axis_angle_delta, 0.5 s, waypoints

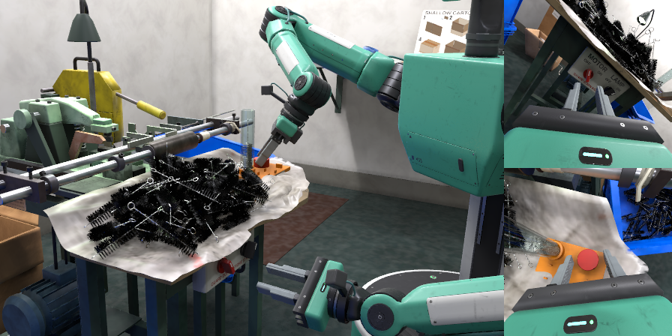R 502 -225 706, 51 -26 -82, -44 -90 1, 58. L 657 184 598, 63 -78 1, -67 -53 51, 30. Base. Camera 993 926 1030, -36 -89 -27, -93 37 2

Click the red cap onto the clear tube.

right position: 0.2 -0.1 -0.4; rotation: 0.29 -0.86 0.42 0.1; gripper: 2.6
left position: 0.0 0.0 0.0
base: 0.0 0.0 0.0
